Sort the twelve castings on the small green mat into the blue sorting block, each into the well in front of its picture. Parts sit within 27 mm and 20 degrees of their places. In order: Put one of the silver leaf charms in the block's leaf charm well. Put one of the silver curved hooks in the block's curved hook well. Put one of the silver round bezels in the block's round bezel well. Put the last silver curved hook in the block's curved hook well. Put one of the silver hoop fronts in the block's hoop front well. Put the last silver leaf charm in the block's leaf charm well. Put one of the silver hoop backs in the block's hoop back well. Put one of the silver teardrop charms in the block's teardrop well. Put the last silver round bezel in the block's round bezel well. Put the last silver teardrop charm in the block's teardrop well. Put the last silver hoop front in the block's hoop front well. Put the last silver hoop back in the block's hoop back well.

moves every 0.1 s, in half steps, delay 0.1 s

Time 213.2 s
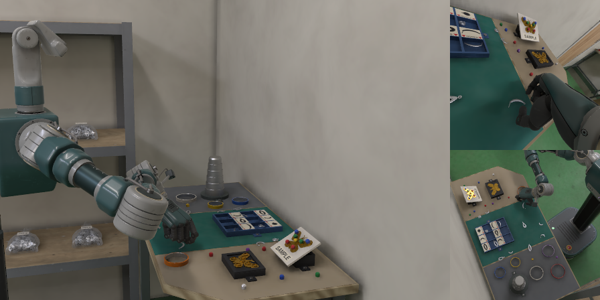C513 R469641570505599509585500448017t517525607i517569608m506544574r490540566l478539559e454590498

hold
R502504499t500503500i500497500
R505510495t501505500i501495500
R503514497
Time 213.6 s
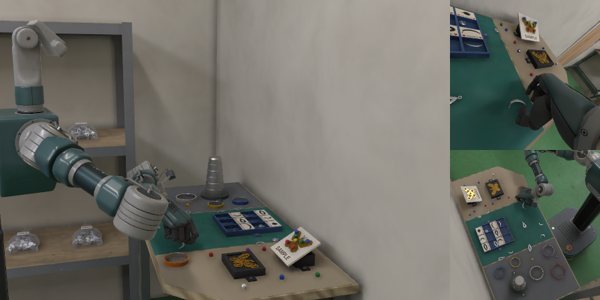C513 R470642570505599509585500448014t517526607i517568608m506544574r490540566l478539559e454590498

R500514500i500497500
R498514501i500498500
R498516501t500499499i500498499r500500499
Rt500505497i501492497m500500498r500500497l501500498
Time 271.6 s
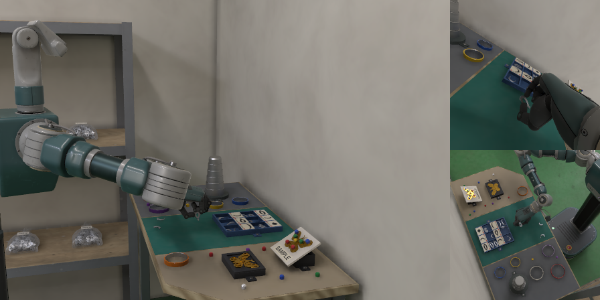C513 R481634608524596517595473518006t518532606i518561608m506544567r490542560l479540554e466580516

R568500518512554503500e515512560
R562502517501552513500
R548500513484542523500
R533504509469532529500l500500501
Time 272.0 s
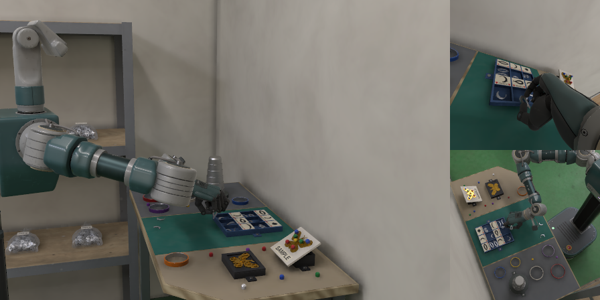C513 R495634612524596513596478482006t518532606i518561608m506544567r490542560l479540554e469582527

R523504508460524533500
R520504510458520534500
R520506510458518532500
R519512507459518530500e499480591
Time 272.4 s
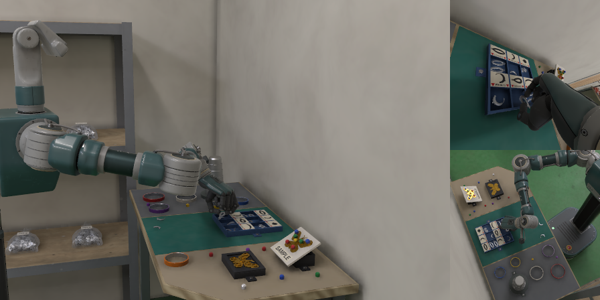C513 R500636612501599483595494469006t518532606i518561608m506544567r490542561l478541555e471581543

R515518506465518522500e495476581
R512522503476514514500e494480569
R504522501486508507500e494490538
R500516500e497496520
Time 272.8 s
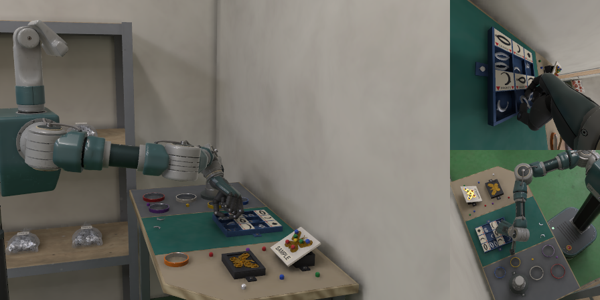C513 R502639613484592463592500460006t518532606i518561608m506544567r490542561l478541555e470577560

R498508499e499498510
hold
hold
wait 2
R498498501502498501500t500501500i500499500
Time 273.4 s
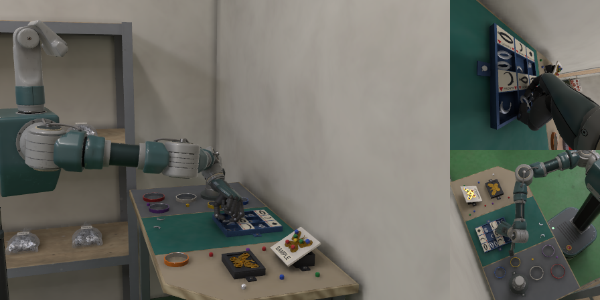C513 R502641612483591462591500459006t518532606i518561608m506544567r490542561l478541555e470576562

Rt500499500i500501500
R496496499t500498500i500502500
R492486500502496499500t500497500i500503500
R485474502510492494500t499493501i499508500m500500503r500500502l500500502
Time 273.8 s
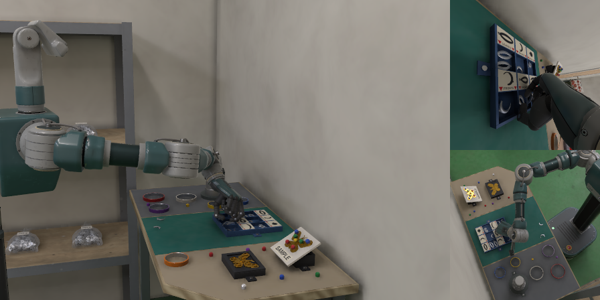C513 R502641612483591463592500460008t518530606i518562608m506544567r490542561l478541555e470576561

R479472503523486483500m500500505l501499503
R472478503538480475500t500496500m500500505r500500502
R468486502546478467500t500499499i499502500r500500502l501499503
R468492502549476463500m500500502r500500502l500500502e500504413
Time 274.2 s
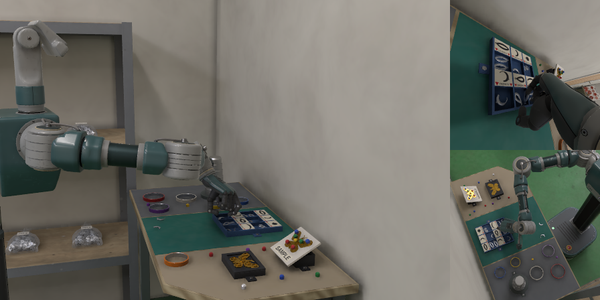C513 R499636614499598480595495470018t517524607i517569608m506544573r490542563l479540558e471574551

R468494504547476463500l500500501
R463492507541472463500r500499501
R448492509526458472500
R435492512510444478500r500499501
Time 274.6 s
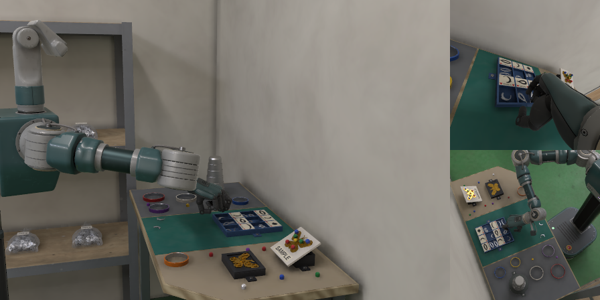C513 R493635616525596513596477485018t517524606i517570608m506544574r490541565l478539559e471576535

R426492513494436484500e495484457
R424496515485432488500e495478464
R423496517482428489500e493478465
R424498515483428487500e493478463
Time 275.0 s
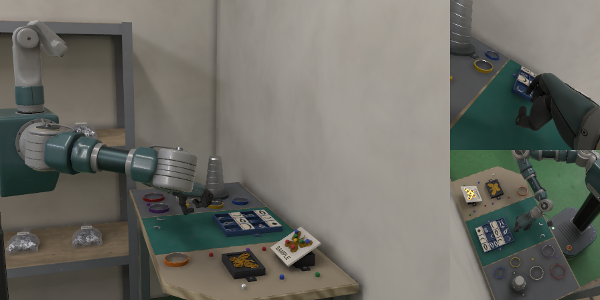C513 R480634618527594521592468523018t517524606i517570608m506544574r490540566l478539559e470574526

R422500514485428488500e493476471
R422504514484430490500e494478476
R422506514480434497500e499468489
R426508515476438504500
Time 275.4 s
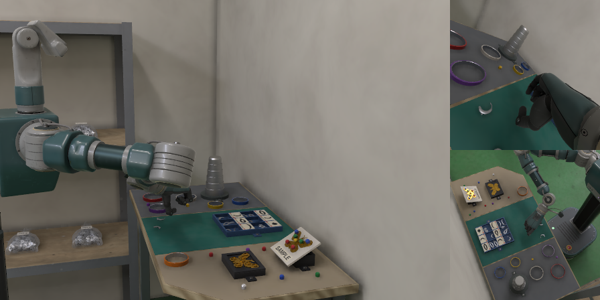C513 R463634621523595523561468572018t517524606i517570608m506544574r490540566l478539559e469570521

R434512515469446516500
R444514514462458525500
R458520510469470523500
R471524507479478515500e503462542
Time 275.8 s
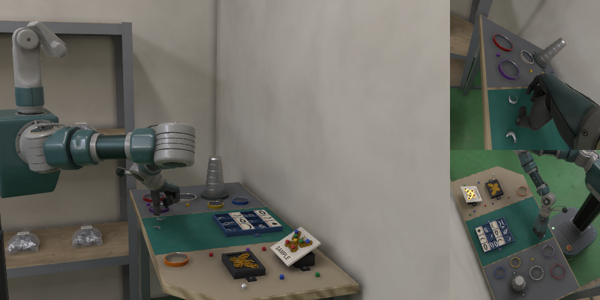C513 R451637623508599509536489593018t517524606i517570608m506544574r490540566l478539559e470559527

R485522502490486508500
R493514502
R496510499
hold
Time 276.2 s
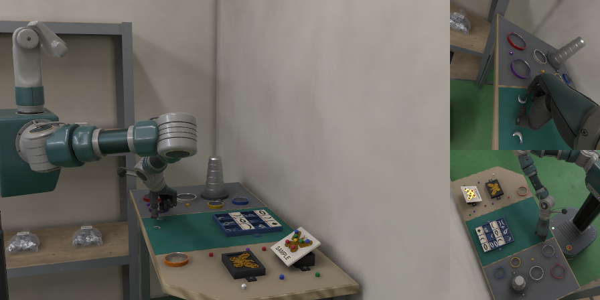C513 R447641624500600500526500597018t517524606i517570608m506544574r490540566l478539559e470554533

hold
hold
R500504506500502500500t501505500i501495500
R501510511499504502500
R500514508t500504500i500495500
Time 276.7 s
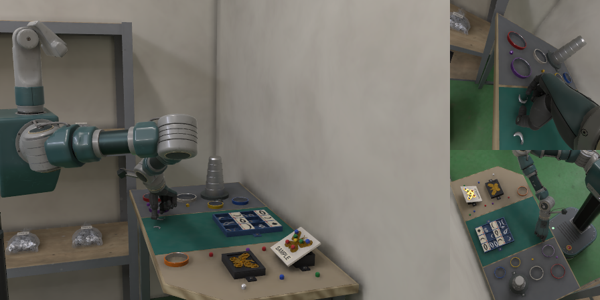C513 R447642624500600500527500596014t518526606i517567608m506544574r490540566l478539559e470555533

R499514504500502500500t500502500i500498500
R498514501
R498514501t500499500i501497499
Rt500503498i501493497m500500498r500500498l501500499
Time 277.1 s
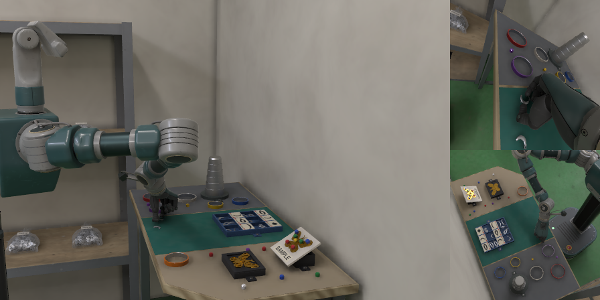C513 R447645625500600500528500596010t518529606i518564608m506544574r490540566l478539559e471558534

R498504499t500500499i500499500m500500501r501500500l501500500
Rt500501501i499502501m500500501r500500501
Rl500500501
Rt500501501i500498501
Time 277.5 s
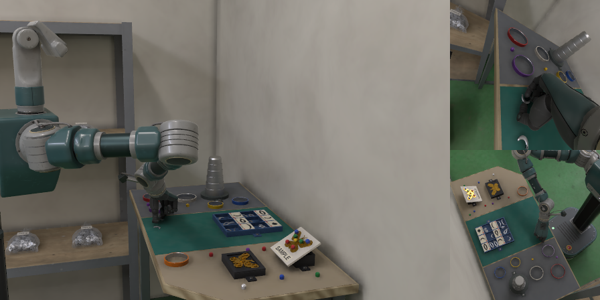C513 R447646625500600500528500596007t518530606i518562607m506543574r490540566l479539559e471559534

Rt500505500i501496501
R498502501i501495500
Ri501495500
Rt500502500i500495500
Rt500502500i500495500
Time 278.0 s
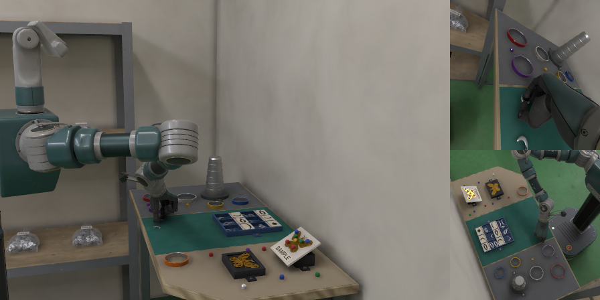C513 R448646625500600500528500596001t518535606i519559608m506544574r490540566l479539560e471559534

Rt500502500i500495500
Rt500502500i501495500
Rt500503500
Rt500504500
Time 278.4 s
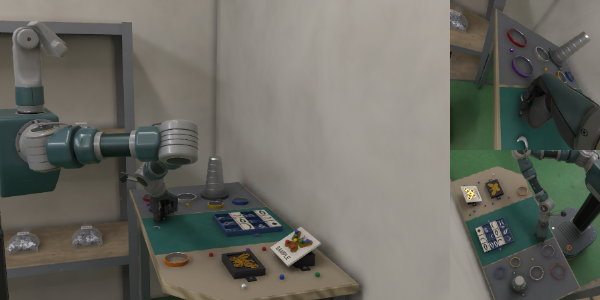C513 R448645625500600500528500596000t518537607i519553608m506543574r490540566l479539560e471559534

Rt500501499i500498499m500500499r500500499
Rt500501498i500498498m500500497r500500497l500500498
R496502499
R496494499m500500497r500500497l501500497
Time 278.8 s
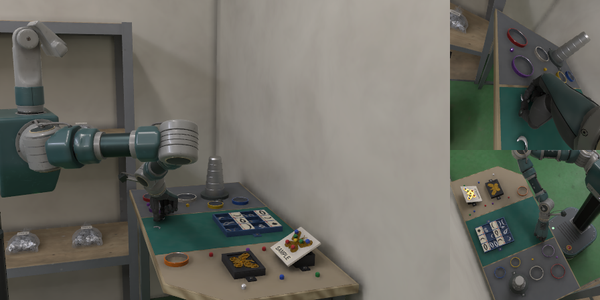C513 R447645625500600500528500596000t518538606i519553608m506544573r490540565l479539559e471559534

R496482499501500498500m500500497r500501497
R500472500511500490500
R502468501521500483500m500500498l500501499
R506468500530500479500e491538448
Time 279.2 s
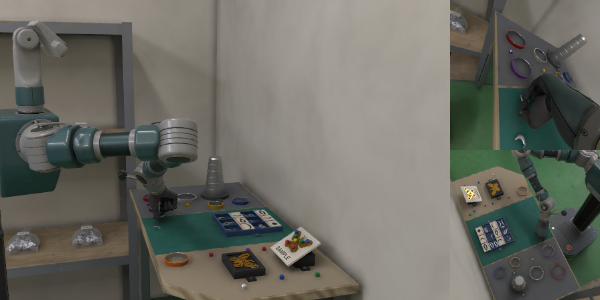C513 R448642625502600503528497596000t518538606i519553608m507544569r490541562l479539556e471558532

R509468498531500477500
R506480500521500485500
hold
R499498504
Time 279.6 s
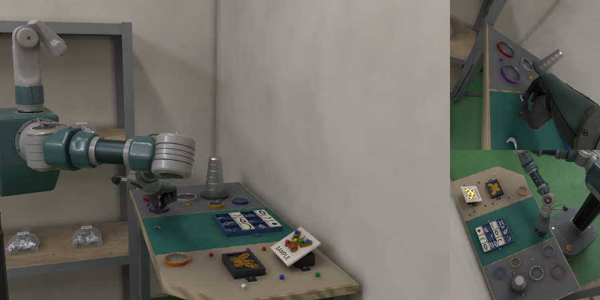C513 R450637625515597521526476593000t518538606i519553608m507544568r490541561l479540556e469565523

hold
R502498501501502498500
R521490499502510499500
R546482500506520500500
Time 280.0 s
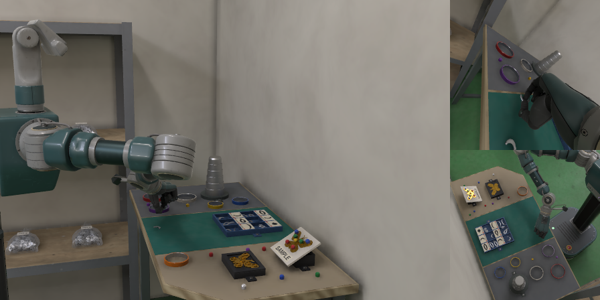C513 R450636626516596522526475593000t518538606i519553608m507544568r490541561l479540556e469565523

R573482499511536499500
R589488499515550500500e497520489
R596494499515560504500e500520506
R595498501515564506500
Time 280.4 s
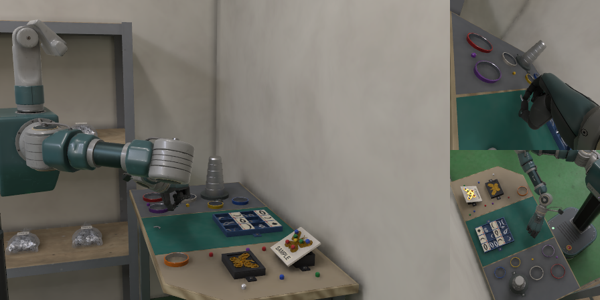C513 R461634625520595523542470586000t518538606i519553608m507544568r490541561l479540556e468568520

R591502500514566508500
R589504499514564510500
R585504498506560516500e508508539
R581506499498554524500e510492548
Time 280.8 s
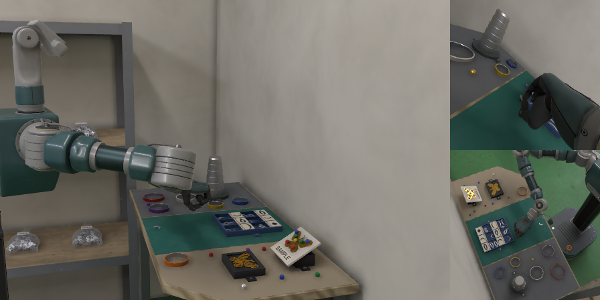C513 R481634625526594523576466555000t518538606i519553608m507544568r490541561l479540556e469573524

R568508502485544533500
R553512502475532539500
R537516502477522533500
R524522502484516523500
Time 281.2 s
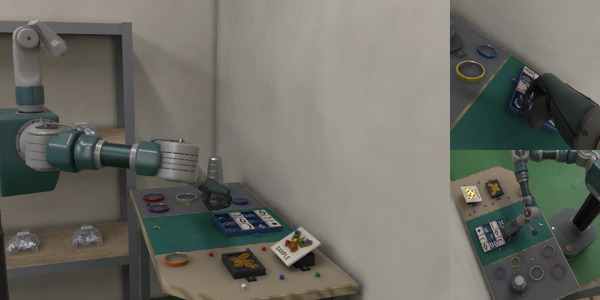C513 R497636624514599510595484525000t518538606i519553608m507544568r490541561l479540556e471570534

R511522499493510511500
R502516499
R498508499
hold
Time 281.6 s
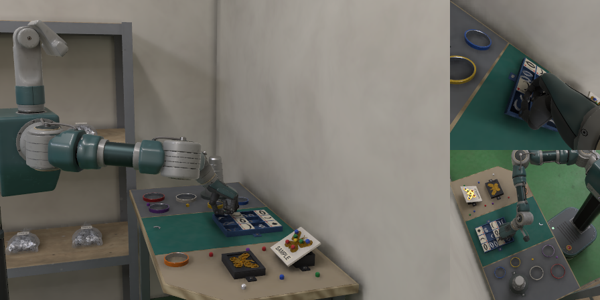C513 R501640624500600500599500516000t518538606i519553608m507544568r490541561l479540556e472571539

hold
hold
Rt500501500
R498500501498498499500i500499500
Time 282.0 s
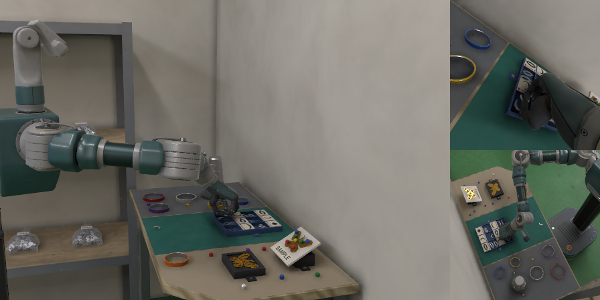C513 R501641624500600500599500516000t518538606i519553608m507544568r490541561l479540556e472571539

Rt500499500i500501500
R496496501500498500500t500498500i500502500
R492486498t500497500i500503500
R487476494503498495500t500494502i499508500m500500502r500500502l500500501
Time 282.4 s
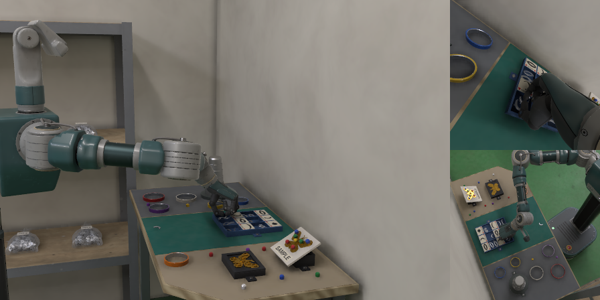C513 R501641624500600500599500517000t518537606i519554608m507544568r490541561l479540556e472571539

R473472491511494482500t500494501i499509500r500499503l500500502e498490470
R460476487521492468500t500496500m500500502r500499503
R444482483527488462500m500500504r500500502l500500502
R431486479525484461500r500500502
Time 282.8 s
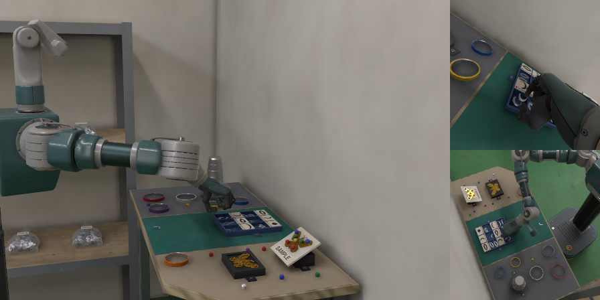C513 R496636622515598510596484521008t518531607i518563608m507544571r490540564l478540557e471570533

R410490472513478475500e489516449
R393492467501472488500l500499501e490502454
R383496465493468496500e490496458
R383500465490468499500l501499501e491500463
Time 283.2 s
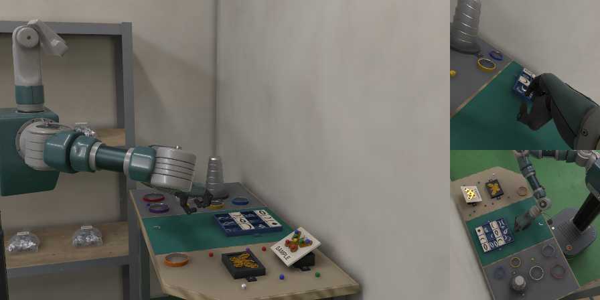C513 R481634618527594521589467532008t518530606i518564608m507544574r490540566l478540559e469573523

R389506466486470507500e494494476
R401512469481474516500e497486487
R421514477472480526500e502478501
R440516484467486531500e506476510
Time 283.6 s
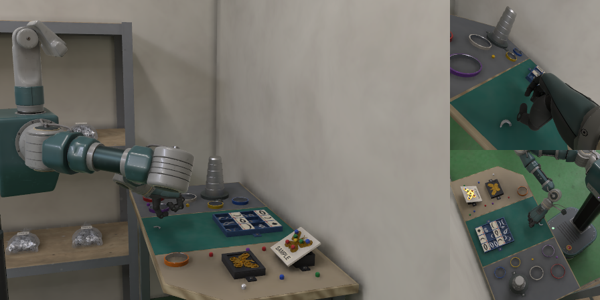C513 R457635610517597516581477554008t518530606i518564608m507544574r490540566l479539560e468572519

R459522491472490526500e507484514
R475526493483494518500e504492509
R486524496e502504501
R494510498
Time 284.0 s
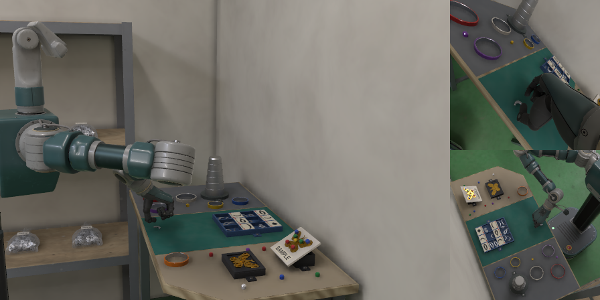C513 R449640607500600500579500561008t518530606i518564608m507544574r490540566l479539560e469569522

R496508501500498500500
hold
hold
hold
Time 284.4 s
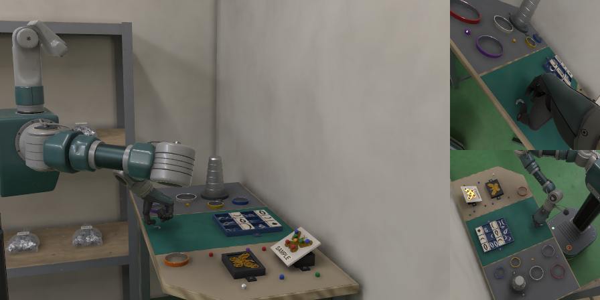C513 R448641607500600500579500562008t518530606i518564608m507544574r490540566l479539560e469570522

R503508503500504500500
R507520504500506500500
R505524503
R499520502
hold
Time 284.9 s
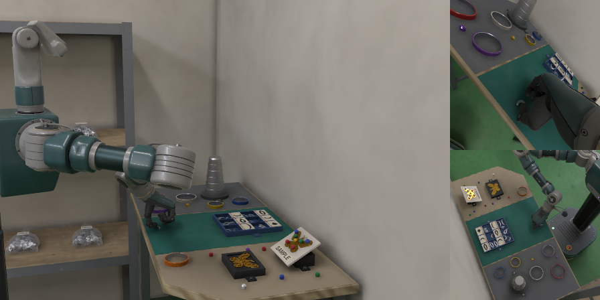C513 R450644607500600500580501560008t518530606i518564608m507544574r490540566l479539560e469572523

hold
hold
R498502501t500505500i500496500
hold
Ri500496500
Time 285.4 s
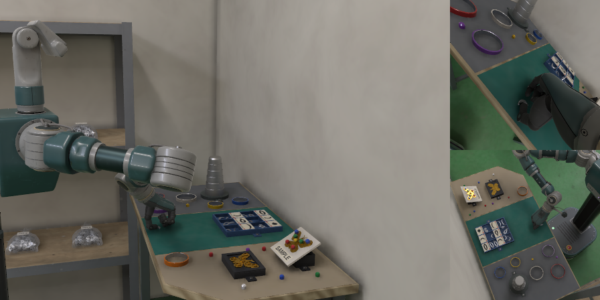C513 R450646607500600500580500560007t518531606i518563607m507544574r490540566l479539560e469573523

Ri500496500
Rt500501500i500496500
Rt500501500i500496500
Rt500502500i500496500
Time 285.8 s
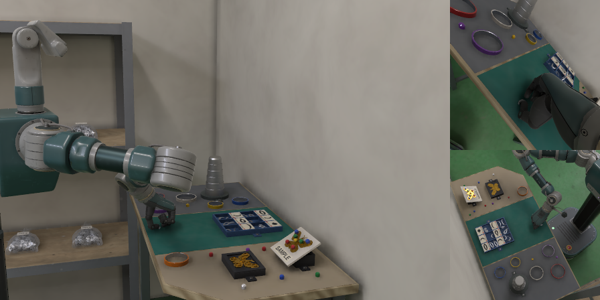C513 R450646607500600500580500560001t517535606i518559607m507544574r490540566l479539560e469573523

Rt500503500i500496500
Ri500496500
Rt500503500i501495500
Rt500503500
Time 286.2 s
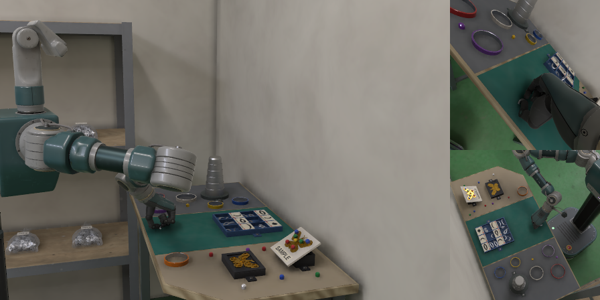C513 R450646607500600500580500560000t518538606i519556608m507544574r490540566l479539560e469573523

Rt500499500i500499500
Rt500501498i500499499m500500499r500500499l500500499
Rm500500497r500500497l500500497
R496498499t500503498i500497499
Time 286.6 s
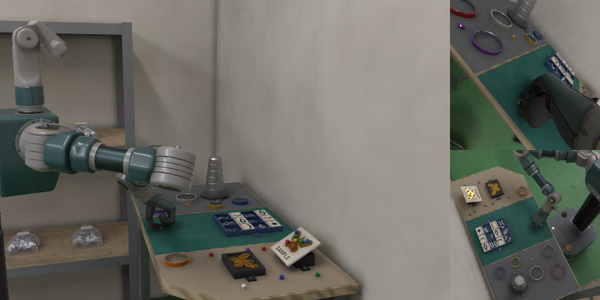C513 R450646607500600500580500560000t517538607i519555608m507544574r490540566l479539559e469573523

R494488498t500503499m500500497r500500497l500500497
R496478499503500495500m500500497r500501498l500501498
R499470502514500485500r500501498
R506468502523500477500e492502475
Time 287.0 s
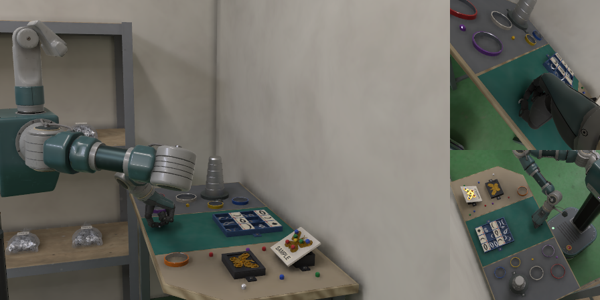C513 R450644607501600501580499560000t517538606i519554608m507544570r490540562l478539556e469572523

R508466500526500474500
R508472502522500479500
R504488501511500489500
hold
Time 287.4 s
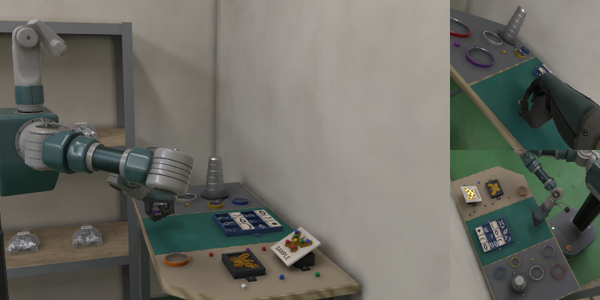C513 R452637608516597516578477558000t517538606i519554608m507544568r490541561l478540555e467573518

R498500501501500498500
hold
hold
hold
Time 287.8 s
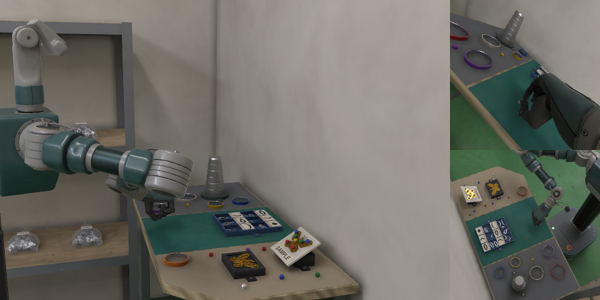C513 R452637608518597518578475558000t517538606i519554608m507544568r490541561l478540555e467574517

R524490504501498498500
R551482510502496494500
R588480513501494488500
R611486517500490485500e488470466
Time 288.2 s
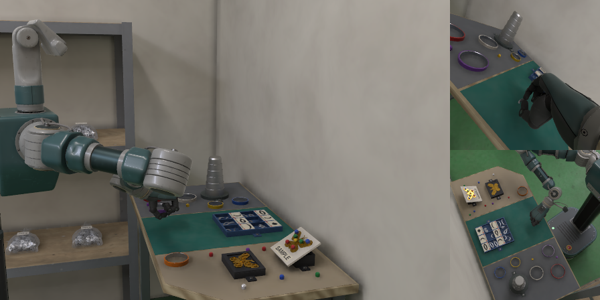C513 R458635609519596519577473558000t517538606i519554608m507544568r490541561l478540555e466572515

R627492520498488485500e492470477
R629494520495486486500e495474486
R627498520495486488500e500478500
R629498520495484488500
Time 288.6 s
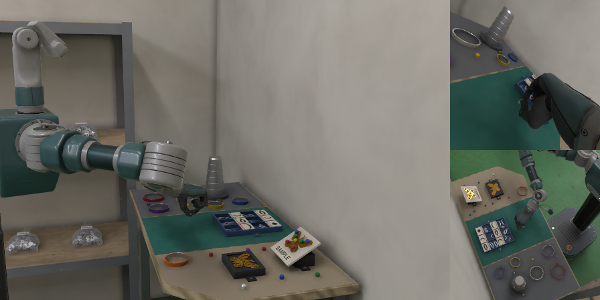C513 R482634613527594519569467565000t517538606i519554608m507544568r490541561l478540555e465567510

R629502520494484490500
R627506520492486492500e514484539
R613510518483490493500e521464568
R599510518470494496500e522452587
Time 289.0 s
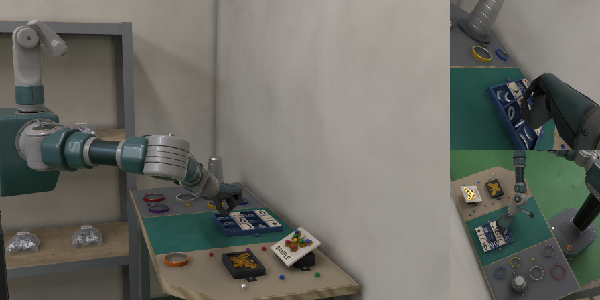C513 R506634616531593518560466572000t517538606i519554608m507544568r490541561l478540555e467563515

R576506516456498501500e519444607
R555508513449502505500e512450611
R537512508457504505500e507480589
R524520504470502504500e507512560
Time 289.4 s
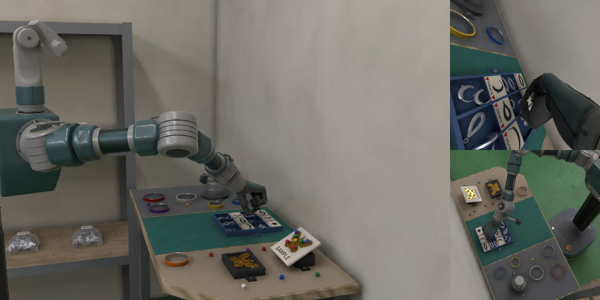C513 R526636618531595498557483580000t517538606i519554608m507544568r490541561l478540555e470552535

R510524501484502504500e504526524
R502516501e504524509
hold
hold
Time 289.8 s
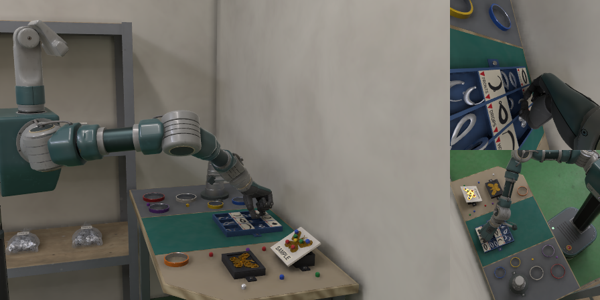C513 R530640618527594480559501581000t517538606i519554608m507544568r490541561l478540555e471555542

R496500501
hold
Rt500502499i500498499
R498498501500498500500t500501500i500499500
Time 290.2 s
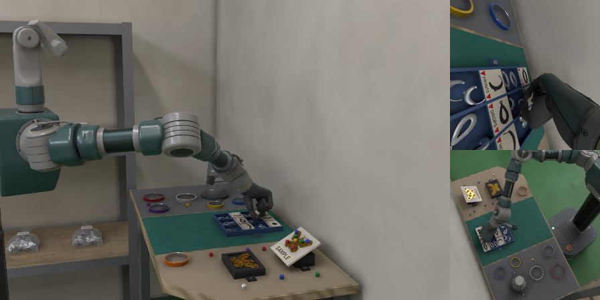C513 R530641618528594480559500581000t517538606i519554608m507544568r490541561l478540555e471555542

Rt500499500i500501500e501512496
R498498501500498500500t500498500i500502500
R496498499t500498500i500503500
R494484498502498499500t500497500i499504500e500504485
